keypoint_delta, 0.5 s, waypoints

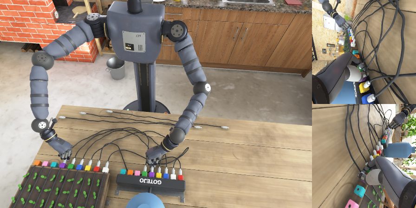R -477 943 361, -18 84 -51, 98 17 -6, 0, tips 27 45 123, 17 63 128, 6 45 63, -10 42 56, -22 42 51. L -11 944 329, -6 85 -53, 100 1 -10, 0, tips 16 -41 125, 16 -57 126, 6 -45 63, -10 -42 56, -22 -41 51. Base. Camera 990, 0 79 61, 100 -1 0

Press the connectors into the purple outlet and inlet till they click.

R500500501494498498503499497t490510496i502477493m500500500r500500500l500500500 L500501500501500498501500498t500492497i501509496m500501503r500500502l500500502 B500500500
